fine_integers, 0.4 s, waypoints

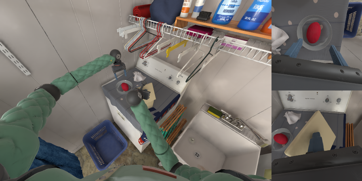R 641 -59 229, 75 -39 -54, -41 -91 9, 0. L 861 154 177, -6 -12 -99, -51 86 -7, 80. Head 1 47. Camera 144 5 779, 67 1 -74, 2 -100 0
64107,-5851,22947,24925,-4657,13282,0,86102,15444,17698,7963,-29446,1502,7952,214,8253

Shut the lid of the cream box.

66984,-4111,21115,26393,-4188,11218,0,86055,15501,17732,7957,-29446,1505,7952,211,8247
